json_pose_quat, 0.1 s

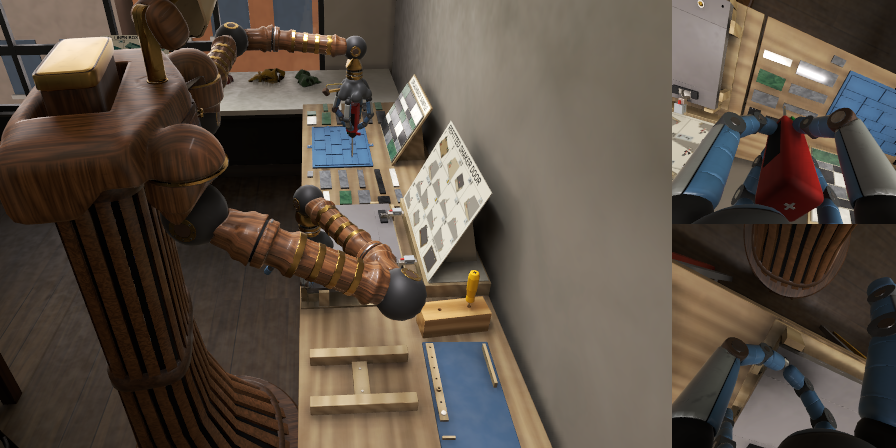R 349 41 79, 0 0 -100, 45 89 0, 5, tips 0 -12 163, 137 0 165, 0 12 163, -137 0 165. L 618 641 290, 0 1 -100, -83 56 1, 35, tips 0 30 176, 26 -1 176, -1 -25 176, -29 1 176. Base. Camera 181 -1121 1097, 17 80 -57, 98 -21 -1
{"right": {"position": [0.349, 0.041, 0.079], "rotation": [0.002, -0.231, -0.973, 0.002], "gripper": 0.005, "thumb": [0.000, -0.012, 0.163], "index": [0.137, 0.000, 0.165], "middle": [0.000, 0.012, 0.163], "ring": [-0.137, 0.000, 0.165]}, "left": {"position": [0.618, 0.641, 0.290], "rotation": [0.002, -0.468, 0.884, 0.007], "gripper": 0.035, "thumb": [0.000, 0.030, 0.176], "index": [0.026, -0.001, 0.176], "middle": [-0.001, -0.025, 0.176], "ring": [-0.029, 0.001, 0.176]}, "base": [0.000, 0.000, 0.000]}

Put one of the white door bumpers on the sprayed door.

{"right": {"position": [0.348, 0.042, 0.073], "gripper": 0.000, "thumb": [0.000, -0.011, 0.162], "middle": [0.000, 0.010, 0.162], "ring": [-0.137, 0.000, 0.164]}, "left": {"position": [0.618, 0.641, 0.291], "gripper": 0.021, "thumb": [-0.001, 0.007, 0.162], "index": [-0.007, 0.000, 0.154], "middle": [-0.002, 0.005, 0.158], "ring": [0.004, 0.001, 0.155]}}
